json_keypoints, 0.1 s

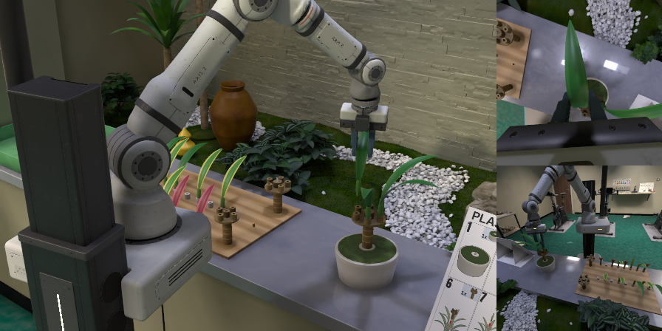R 569 -308 303, 10 3 -99, 21 -98 -1, 28. Base. Camera -988 -831 999, 80 44 -41, 47 -88 -2
{"arm": {"points": [557.5, -311.6, 422.8, 564.1, -284.3, 303.7, 574.3, -331.2, 303.2]}, "base": [0.0, 0.0, 0.000]}

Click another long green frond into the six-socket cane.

{"arm": {"points": [553.7, -331.8, 422.6, 562.7, -318.5, 303.3, 567.2, -338.1, 303.1]}}
